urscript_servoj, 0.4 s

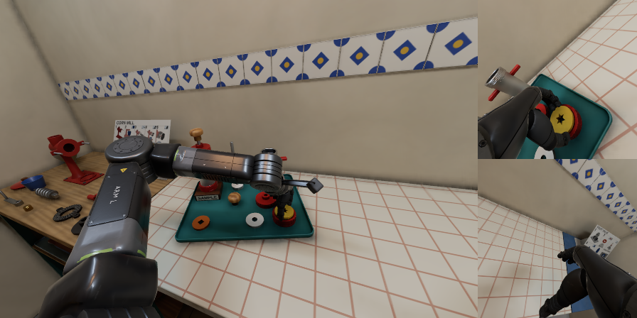R joints 117 43 -63 94 -103 105 -134, 528 -219 1140, -1 0 -100, 100 0 -1, 96, tips 15 -12 123, 21 106 124, 4 106 125, -13 107 122, -28 104 102. L joints 131 63 -123 121 63 -71 82, 499 303 894, 0 0 -100, -94 -33 0, 52, tips 15 -12 124, 24 -79 125, 7 -79 125, -10 -43 56, -22 -42 51. Torso joints 189. Head 47 21. Camera 138 68 1302, 58 68 -46, 72 -69 -11
servoj([2.0426, 0.7498, -1.1013, 1.6391, -1.7961, 1.8241, -2.3382]) # right
rq_move(0) # right
set_thumb([0.015, -0.012, 0.123]) # right
set_index([0.021, 0.106, 0.124]) # right
set_middle([0.004, 0.106, 0.125]) # right
set_ring([-0.013, 0.107, 0.122]) # right
set_little([-0.028, 0.104, 0.102]) # right
servoj([2.2875, 1.1035, -2.1416, 2.1090, 1.1044, -1.2449, 1.4233]) # left
rq_move(116) # left
set_thumb([0.015, -0.012, 0.124]) # left
set_index([0.024, -0.079, 0.125]) # left
set_middle([0.007, -0.079, 0.125]) # left
set_ring([-0.010, -0.043, 0.056]) # left
set_little([-0.022, -0.042, 0.051]) # left
set_torso([0.189])
set_head([0.8130, 0.3691])

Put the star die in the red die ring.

servoj([2.0408, 0.7502, -1.1019, 1.6395, -1.7966, 1.8228, -2.3381]) # right
servoj([2.2962, 1.0905, -2.1573, 2.1066, 1.1057, -1.2506, 1.4531]) # left
rq_move(114) # left
set_thumb([0.015, -0.011, 0.124]) # left
set_index([0.024, -0.080, 0.125]) # left
set_middle([0.007, -0.080, 0.125]) # left
set_little([-0.021, -0.042, 0.051]) # left
